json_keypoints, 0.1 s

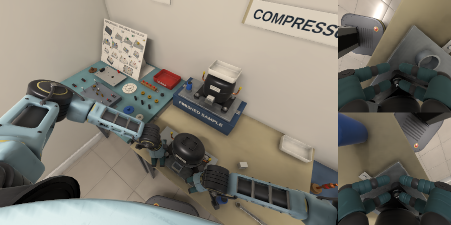R 263 -84 828, 12 8 -99, -51 86 1, 15, tips 19 -15 109, 19 15 109, -19 15 109, -19 -15 109. L 337 107 826, 3 -14 -99, 99 16 0, 14, tips 19 15 109, 19 -15 109, -19 -15 109, -19 16 109. Base. Camera 123 19 1493, 58 13 -80, 22 -97 0
{"right": {"points": [248.1, -93.4, 946.3, 271.9, -98.6, 827.6, 254.3, -68.9, 827.8], "thumb": [18.5, -15.5, 109.5], "index": [18.6, 15.2, 109.0], "middle": [-18.6, 15.5, 109.0], "ring": [-18.6, -15.3, 109.3]}, "left": {"points": [333.5, 123.9, 945.1, 353.4, 109.2, 826.5, 319.9, 103.9, 826.4], "thumb": [18.6, 15.0, 109.2], "index": [18.6, -15.2, 109.0], "middle": [-18.6, -14.6, 109.0], "ring": [-18.6, 15.8, 109.2]}, "base": [0.0, 0.0, 0.000]}

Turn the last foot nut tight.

{"right": {"points": [257.5, -74.9, 946.2, 281.6, -80.4, 827.5, 264.0, -50.5, 827.6], "index": [18.6, 15.5, 109.2], "middle": [-18.6, 14.3, 108.8], "ring": [-18.6, -14.1, 108.9]}, "left": {"points": [349.1, 108.9, 944.6, 368.4, 94.1, 825.9, 334.9, 88.9, 826.0], "thumb": [18.6, 15.4, 109.1], "index": [18.6, -15.5, 109.0], "middle": [-18.6, -14.8, 109.1], "ring": [-18.6, 14.3, 108.9]}}
